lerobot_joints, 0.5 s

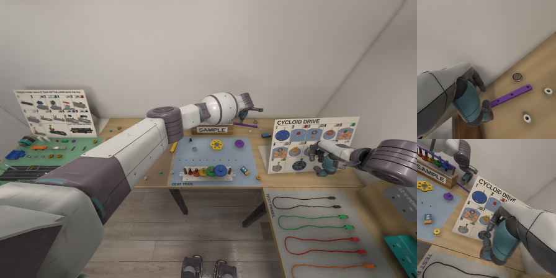R joints 73 91 -82 139 43 -55 63, 465 -366 213, 0 0 -100, 100 1 0, 11, tips 24 36 133, 26 80 135, 9 54 93. L joints 77 5 -84 52 35 -57 61, 891 -105 47, 2 0 -100, -100 0 -2, 13, tips 24 -35 133, 26 -82 135, 9 -54 93. Torso joints 555. Base. Head 9 50. Camera 123 12 710, 64 10 -76, 15 -99 0
{"right_j1.pos": 73.3, "right_j2.pos": 91.1, "right_j3.pos": -82.0, "right_j4.pos": 138.6, "right_j5.pos": 42.8, "right_j6.pos": -55.5, "right_j7.pos": 62.7, "right_grip.pos": 9, "right_thumb_x.pos": 23.6, "right_thumb_y.pos": 36.1, "right_thumb_z.pos": 133.0, "right_index_x.pos": 26.1, "right_index_y.pos": 80.1, "right_index_z.pos": 135.2, "right_middle_x.pos": 8.9, "right_middle_y.pos": 54.4, "right_middle_z.pos": 92.8, "left_j1.pos": 76.9, "left_j2.pos": 4.7, "left_j3.pos": -83.8, "left_j4.pos": 52.3, "left_j5.pos": 35.4, "left_j6.pos": -56.6, "left_j7.pos": 61.3, "left_grip.pos": 11, "left_thumb_x.pos": 23.6, "left_thumb_y.pos": -34.5, "left_thumb_z.pos": 132.8, "left_index_x.pos": 25.9, "left_index_y.pos": -82.1, "left_index_z.pos": 134.9, "left_middle_x.pos": 8.6, "left_middle_y.pos": -54.1, "left_middle_z.pos": 92.7, "t1.pos": 554.6, "forward.pos": 0.0, "left.pos": 0.0, "turn_left.pos": 0.0, "pan.pos": 8.6, "tilt.pos": 49.9}

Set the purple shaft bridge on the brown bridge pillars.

{"right_j1.pos": 73.3, "right_j2.pos": 91.1, "right_j3.pos": -82.0, "right_j4.pos": 138.6, "right_j5.pos": 42.8, "right_j6.pos": -55.6, "right_j7.pos": 62.7, "right_grip.pos": 9, "right_thumb_x.pos": 23.7, "right_thumb_y.pos": 35.9, "right_thumb_z.pos": 133.0, "right_index_x.pos": 26.0, "right_index_y.pos": 80.3, "right_index_z.pos": 135.5, "right_middle_x.pos": 8.9, "right_middle_y.pos": 54.4, "right_middle_z.pos": 92.9, "left_j1.pos": 77.0, "left_j2.pos": 5.4, "left_j3.pos": -83.1, "left_j4.pos": 52.2, "left_j5.pos": 37.1, "left_j6.pos": -56.7, "left_j7.pos": 59.6, "left_grip.pos": 11, "left_thumb_x.pos": 23.7, "left_thumb_y.pos": -33.8, "left_thumb_z.pos": 132.9, "left_index_x.pos": 25.9, "left_index_y.pos": -82.1, "left_index_z.pos": 134.9, "left_middle_x.pos": 8.6, "left_middle_y.pos": -54.2, "left_middle_z.pos": 92.8, "t1.pos": 554.6, "forward.pos": 0.1, "left.pos": -0.1, "turn_left.pos": 0.0, "pan.pos": 8.6, "tilt.pos": 49.9}
